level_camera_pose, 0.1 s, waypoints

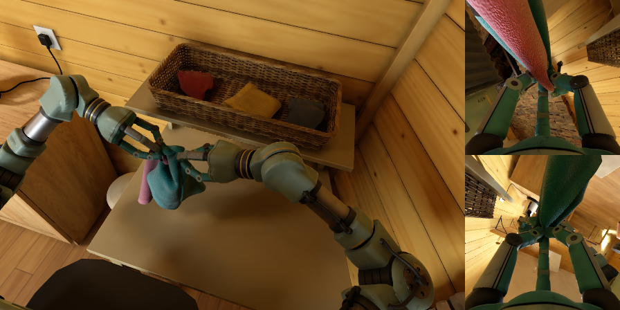R -70 513 384, -81 44 38, -42 0 -91, 3, tips 0 -6 148, 7 7 147, -9 9 147. L -141 529 414, 84 41 -35, 36 5 93, 2, tips 0 13 146, 7 -4 148, -7 -2 148. Base. Camera 874, 6 79 61, 100 -7 0
R482628346419544538458500409003t500500500i500500500m500500500 L465632353584541465536505593002t500500500i500500500m500500500 B500500500

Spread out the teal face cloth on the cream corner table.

R483628346419544538458500409050t500536471i462475458m539474458 L465632354584541465536505593052t500466475i458524454m543523453
